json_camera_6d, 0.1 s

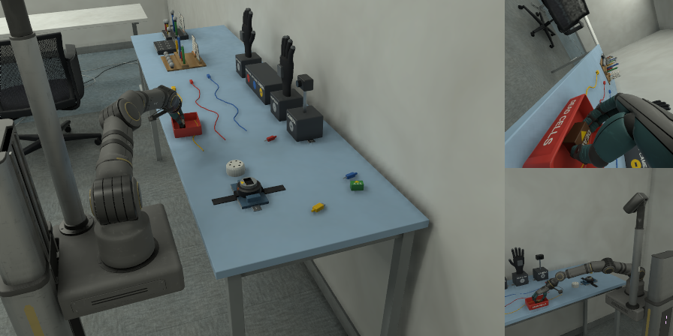R -263 -171 1761, 30 66 69, -22 -65 72, 30, tips 11 17 104, 16 60 105, 3 60 105. Base. Camera 795, -4 -85 -52
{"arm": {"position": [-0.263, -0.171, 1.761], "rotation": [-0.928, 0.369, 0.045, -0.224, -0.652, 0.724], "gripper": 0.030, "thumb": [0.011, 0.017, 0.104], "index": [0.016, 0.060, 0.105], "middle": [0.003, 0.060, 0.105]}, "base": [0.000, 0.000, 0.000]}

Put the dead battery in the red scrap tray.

{"arm": {"position": [-0.263, -0.164, 1.765], "rotation": [-0.928, 0.369, 0.045, -0.224, -0.652, 0.724], "gripper": 0.017, "thumb": [0.012, 0.017, 0.104], "index": [0.016, 0.060, 0.106], "middle": [0.003, 0.060, 0.105]}, "base": [0.000, 0.000, 0.000]}
